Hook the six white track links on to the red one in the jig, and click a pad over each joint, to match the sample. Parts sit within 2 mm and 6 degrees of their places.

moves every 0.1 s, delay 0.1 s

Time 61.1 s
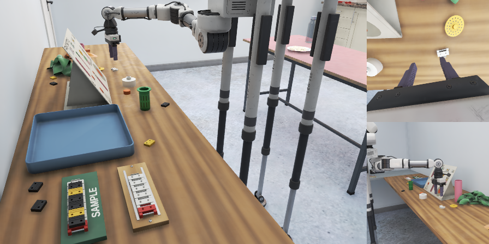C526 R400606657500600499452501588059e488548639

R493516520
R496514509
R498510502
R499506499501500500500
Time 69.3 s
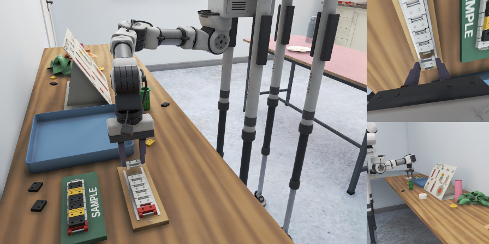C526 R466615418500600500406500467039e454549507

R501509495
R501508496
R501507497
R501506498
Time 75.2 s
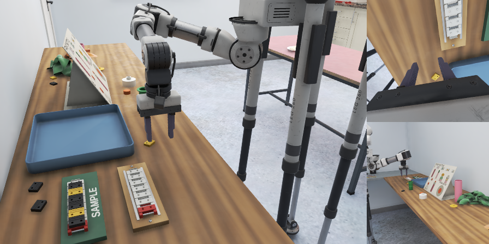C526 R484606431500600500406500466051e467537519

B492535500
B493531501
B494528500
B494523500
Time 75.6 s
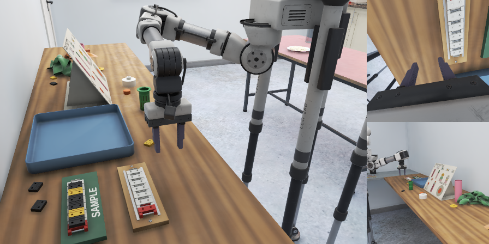C526 R491606418500600500406500466051e473537506

B495519500
B497514500
B498509500
B499504500
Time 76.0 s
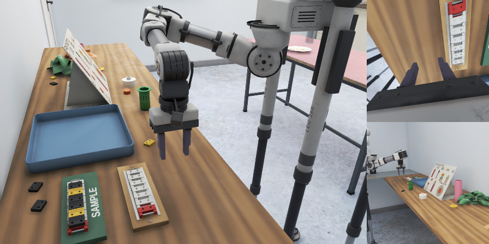C526 R494606412500600500406500466051e476537500

hold
hold
hold
hold
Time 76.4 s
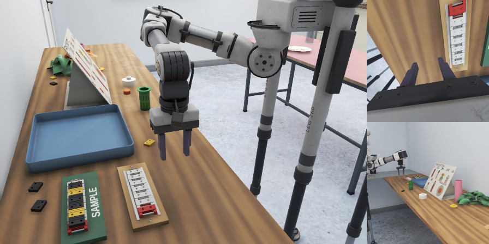C526 R494606412500600500406500466051e477537500

R499500507500504500500
R498499516500508501500
R497499526500514501500
R496500535501519501500
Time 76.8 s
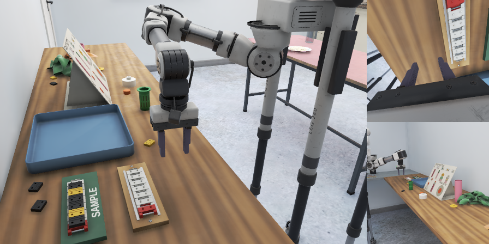C526 R493605418499600500403499478051e478536507

R495500547501525502500
R494500556501529503500
R493499560500531503500
R493500559500532502500e533505558
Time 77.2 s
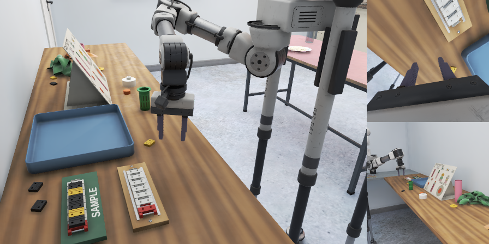C526 R490605441495600502402495519051e489531529

R493500559500532502500e536515557
R493500560500531503500e543509553
R493500560500531504500e550501548
R493500559500531504500
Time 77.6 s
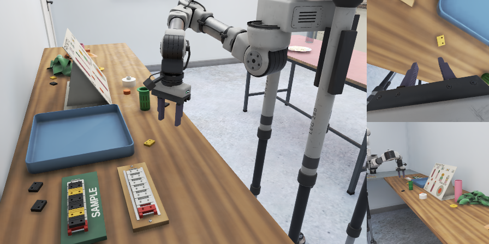C526 R487605467492600504422491562051e508535553

R493500559499531503500
R493500560498531503500
R493500560498532504500
R493500560499532505500
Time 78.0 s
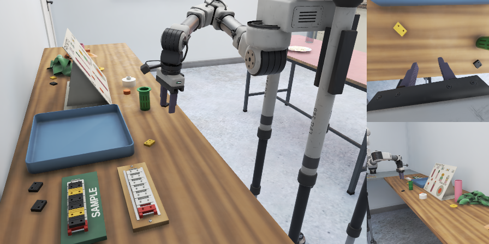C526 R484605492489599505459491591051e534536568

R493500560498531504500
R493500560498531504500
R493500560497531505500
R494501558497530505500
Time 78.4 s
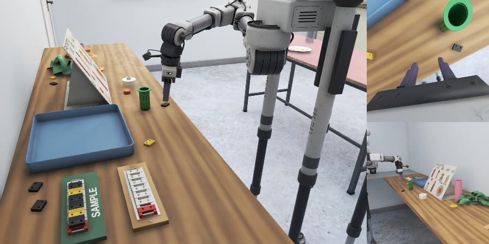C526 R481605518485599507506494600051e557538573

R495504553497527504500
R495508545498524504500
R496512533499518503500
R498515520499512502500
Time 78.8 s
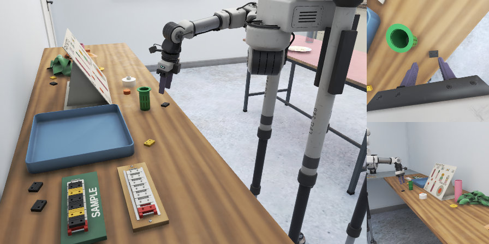C526 R478609538482598509541499591051e568541574

R499513509499507501500
R499510503500503501500
R500507500
hold
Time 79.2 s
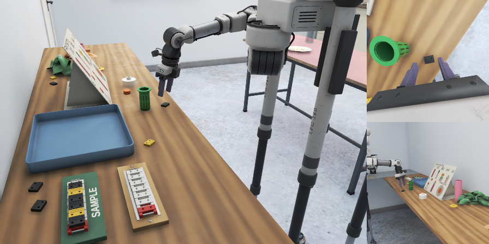C526 R478613540482598510547500588051e569544575

R500501500
hold
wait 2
R501507500e500506501
R502515500500501500500e500511502
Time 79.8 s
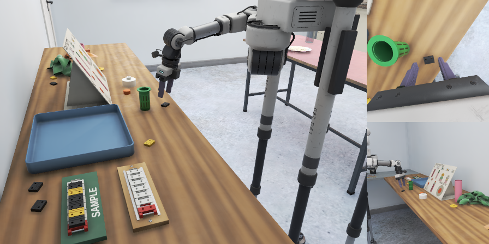C526 R478614540481598510547500589051e569545575

R501519500
R500518500
R500515499
R500512499
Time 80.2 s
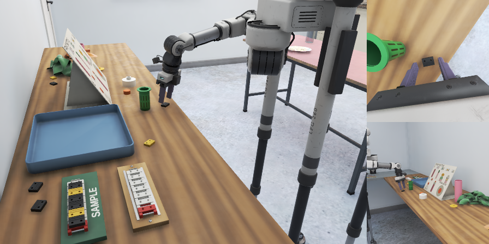C526 R478621540482598510547500588051e568549576

R500508500
R500504501
hold
hold
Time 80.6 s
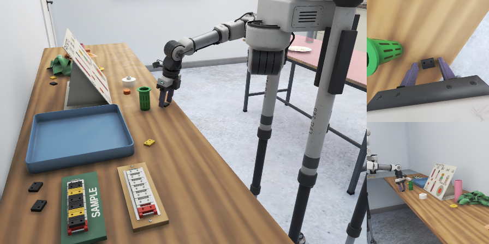C526 R478624540481598510547500588051e568550576

hold
R500500500500500500460
R500500500500500500460
R500500500500500500460
R500500499500500500460
R500500499500500500466
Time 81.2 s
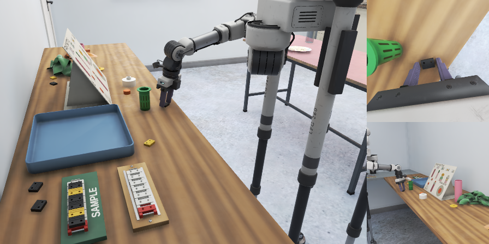C526 R478624540481598510547500588032e568550576

hold
R500496500
R500489500
R500479496500496500500
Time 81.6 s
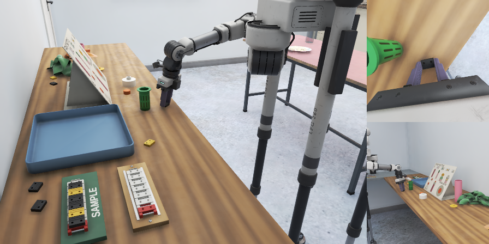C526 R478623540481598510547500588031e568549576

R500470489500491500500
R499468475500485500500
R498472459500480500500
R498478448500477500500
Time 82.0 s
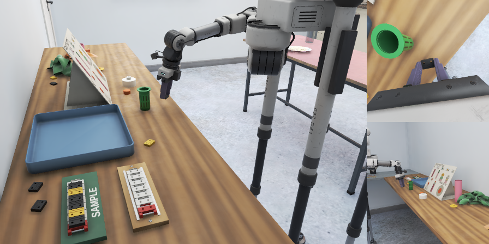C526 R478611532480598507532500595031e566543575

R498485443500476500500
R498491441499475500500
R498495440499475500500
R499497440499475500500
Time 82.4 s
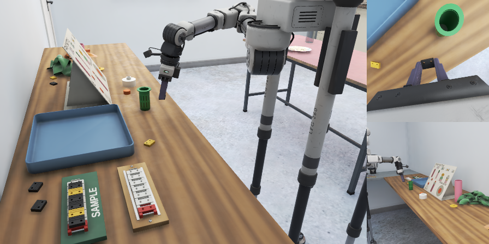C526 R478605507479598499496500600031e550540573

R499499440500475500500
R499500440500475500500
R499500440500475500500
R499500441499475500500
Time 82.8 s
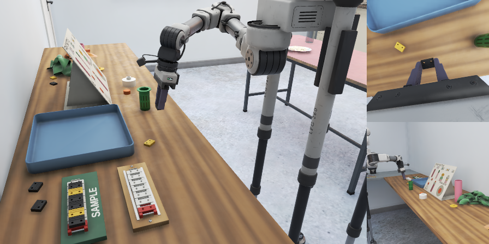C526 R478605481481598492459499591031e526539566

R500500441499475500500
R500500440499475500500
R500500440500475500500e448506460
R500500441500475500500
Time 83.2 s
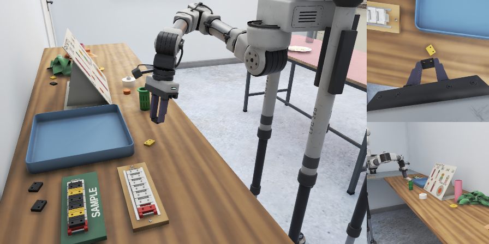C526 R478605456486598485428500570031e502540550

R500500441499475500500
R500500441499475500500
R500500442500475500500
R500500442500476500500
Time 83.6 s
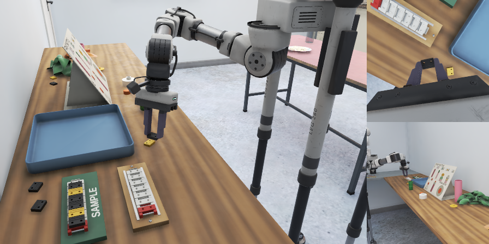C526 R478605430493598481407500538031e485543529

R500500442499476501500
R500501442499475501500
R500501442499475500500
R499502445499476500500
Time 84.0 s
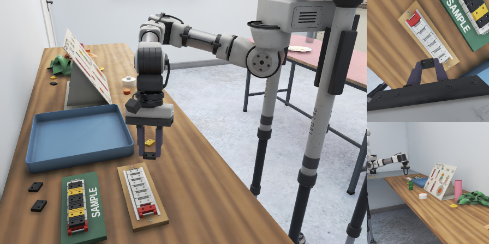C526 R478605405500598480400500501031e475546504

R499505450500478501500
R500510461500483501500
R500514474499488500500
R499514486499492500500
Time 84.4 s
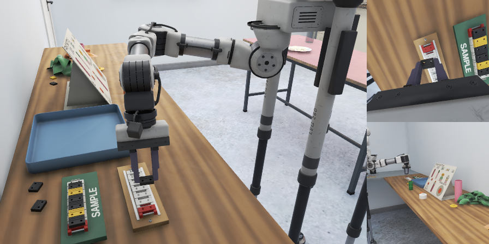C526 R479608385506598481404500472031e473551486

R499512494
R500508499500499500500
R500504500
R499502500
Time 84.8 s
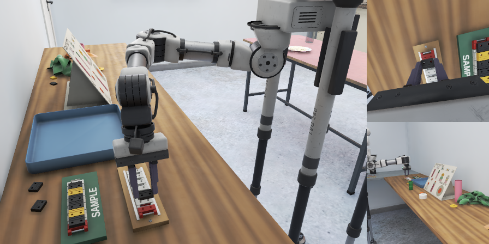C526 R479612383507598481406500467031e473553485

hold
R500501501
hold
hold
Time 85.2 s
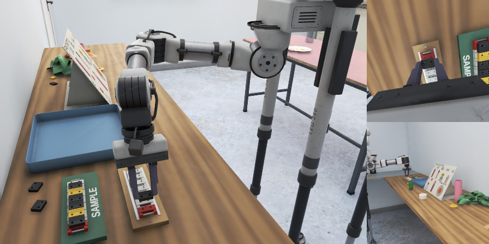C526 R478613383507598481406500467031e473553485

hold
R501504497
R501508494500499501500
R501510495
R500509498500500500500
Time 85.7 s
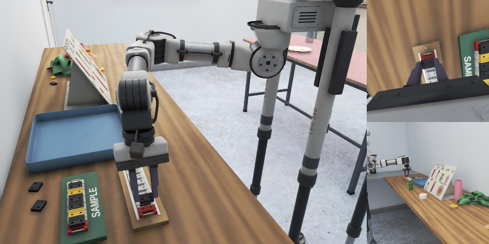C526 R479615381507598481406500466031e473554483

R500507500
R500506500
R500507500
R500508500
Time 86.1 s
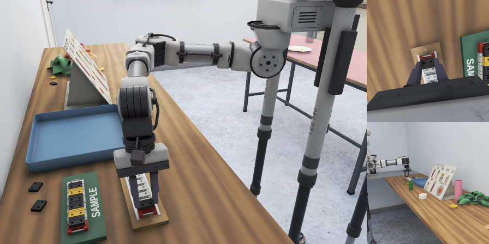C526 R479618381507598480406500466031e472556483

hold
hold
R500503500
R500500500
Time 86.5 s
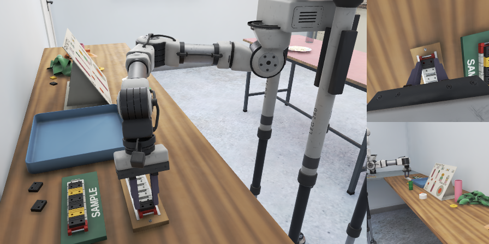C526 R479618381507598480406500466031e472556483

R500499500
hold
hold
R500499500500500500514
R500499500500500500512
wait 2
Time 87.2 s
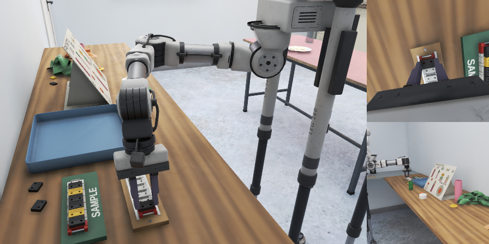C526 R479618381507598481406500466037e472556483

hold
hold
hold
hold
R500493500500501500508
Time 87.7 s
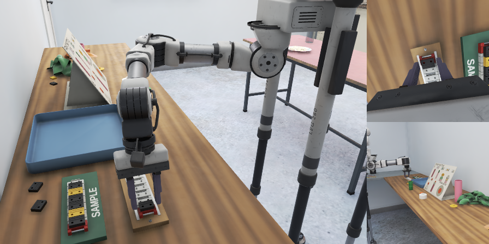C526 R479618381507598481406500466043e472556483

R499485502500503500500
R499479509499511499500
R498478519499521498500
R496482532500531497500
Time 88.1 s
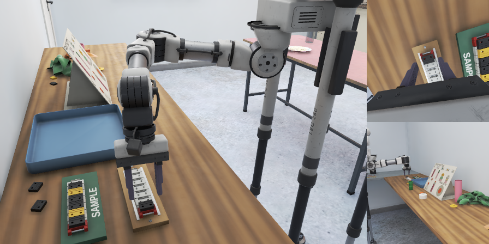C526 R478610385505598479401501483051e473551488

R495488542500537497500
R494494547500540496500e508490547
R494497548500541495500
R495499548501541495500
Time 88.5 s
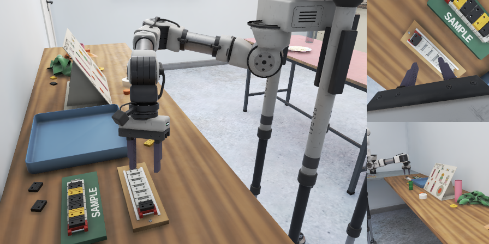C526 R476607404497597478409507540051e476545508

R495500548502541495500
R495500549502541494500
R495500549502541494500
R495500549503541494500
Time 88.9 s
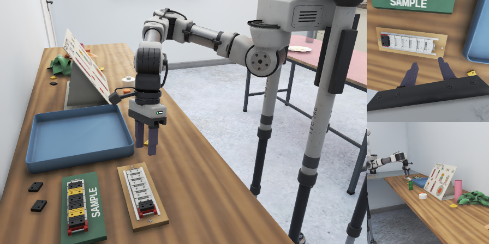C526 R473607426493598483449511586051e484540525

R496500550504541494500
R497501550504540494500
R497501549505539493500
R497503544505536493500
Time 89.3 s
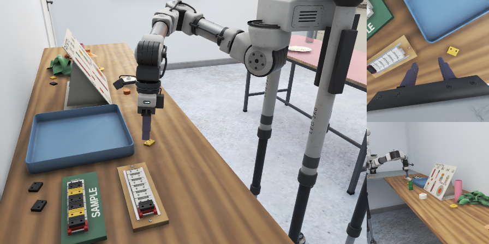C526 R472607447494600493508507599051e494535539

R497506537504531495500
R498510527503524496500
R499512518503517497500
R500512509502509498500
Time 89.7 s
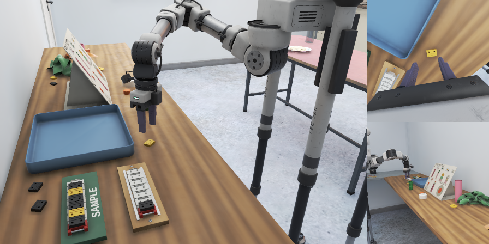C526 R471611459499600499545501589051e499533544

R500509503501503499500
R500506500
R500503500
R500502500
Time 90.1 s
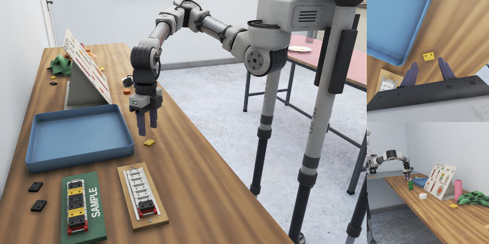C526 R471614460500600500547500588051e498534544

hold
hold
hold
R501507501
R501514502500501500500
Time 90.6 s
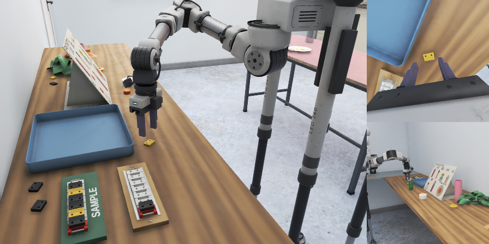C526 R471614460500600500547500588051e498534544

R501518502
R500517501
R501515500
R500512500
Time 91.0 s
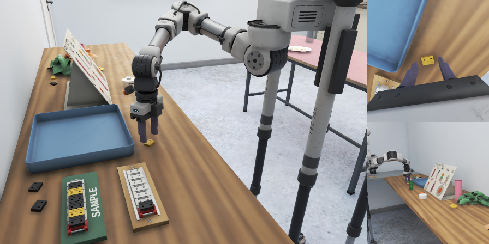C526 R471622461500600500548500588051e497538544

R500508500
R500504500
hold
hold
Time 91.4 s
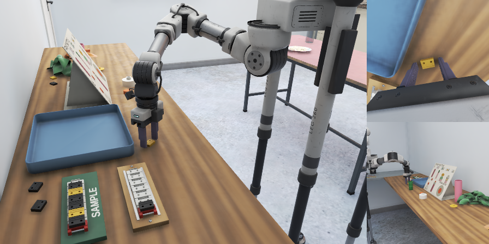C526 R471625461500600500548500588051e496539543

hold
R500500500500500500460
R500500500500500500460
R500500500500500500460
hold
R500500500500500500460
R500500500500500500466
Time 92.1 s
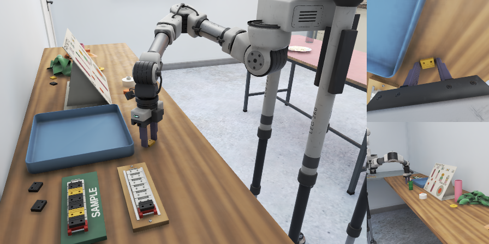C526 R471625461500600500548500588032e496539543

hold
hold
R500496500
R500489500500499500500
R500481497500493500500
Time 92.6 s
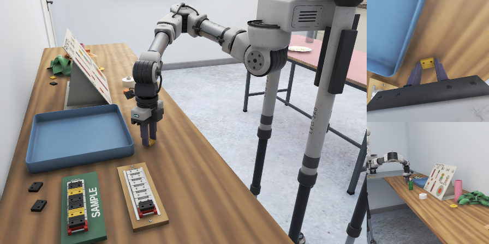C526 R471622461500600500547500588031e497538544

R500474491500484500500
R501472480500474500500
R502475468500466500500e484499479
R502482459500461500500
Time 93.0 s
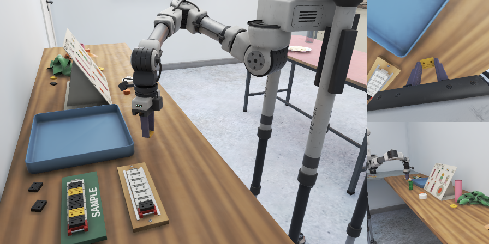C526 R472611453500600500513500599031e494535539

R503488456500459500500
R503492455500459500500
R503496454500459500500
R503498454499459500500
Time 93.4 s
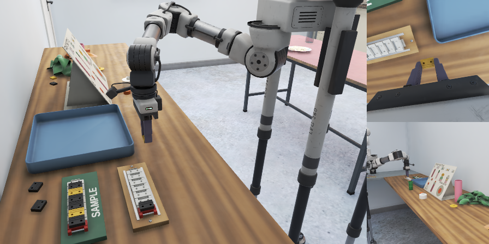C526 R473607433500600501453500588031e483537522

R502500454499459501500
R502500454499459501500
R503500454500459500500
R503500455500459500500
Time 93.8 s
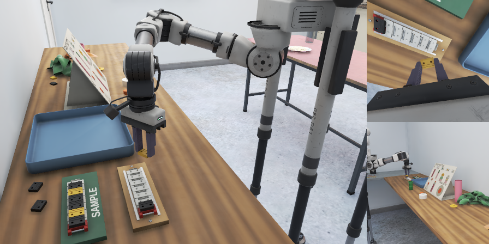C526 R474607413500600500411500545031e476541503

R503501455500459500500
R503502457499462500500
R502504462499466501500
R502507470499472501500
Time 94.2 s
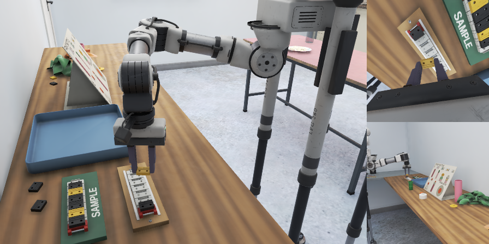C526 R476608395500600500401500489031e474545485

R501510479500479500500
R501511488500486500500
R501510495499493500500
R500508499
